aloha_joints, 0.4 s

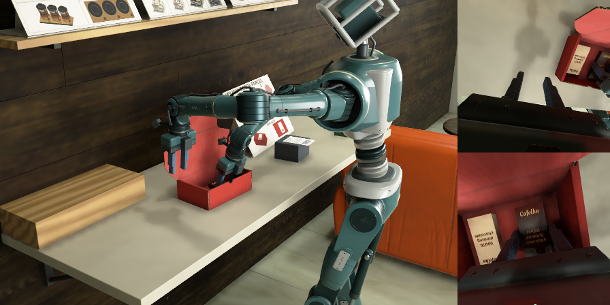R joints 71 -11 -102 65 54 -79 102, 476 109 26, 36 -10 -93, -28 -96 0, 59. L joints 106 61 -114 87 98 -74 7, 511 383 183, 9 -3 -100, -29 -96 0, 40. Torso joints 477. Base. Camera -312 1803 830, 39 -86 -34, -91 -41 -1
[1.847, 1.062, -1.996, 1.520, 1.705, -1.298, 0.127, 0.37, 1.238, -0.191, -1.776, 1.140, 0.936, -1.371, 1.773, 0.53, 0.477, 0.000, 0.000, 0.000]

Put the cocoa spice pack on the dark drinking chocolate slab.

[1.847, 1.062, -1.996, 1.520, 1.705, -1.298, 0.127, 0.37, 1.233, -0.194, -1.778, 1.134, 0.932, -1.367, 1.772, 0.59, 0.477, 0.000, 0.000, 0.000]
